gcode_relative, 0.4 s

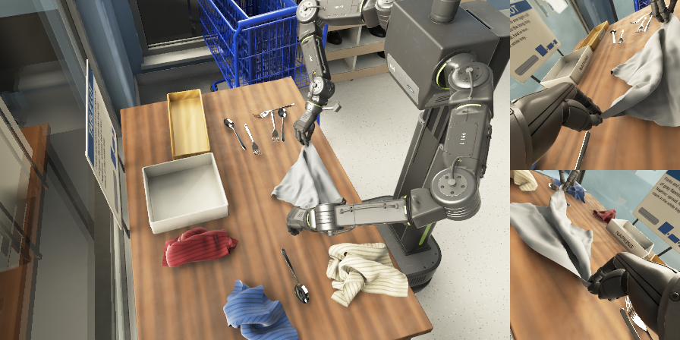R 374 -102 853, -6 16 -99, 91 42 2, 0, tips 12 41 103, 19 44 106, 4 42 107, -11 39 102, -23 40 92. L 515 253 878, -12 -13 -98, -65 76 -2, 0, tips 12 -38 104, 18 -42 106, 3 -37 105, -10 -38 103, -23 -39 92. Base. Camera 789 919 1906, -14 -66 -74, -97 24 -3

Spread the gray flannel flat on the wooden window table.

G4 P0
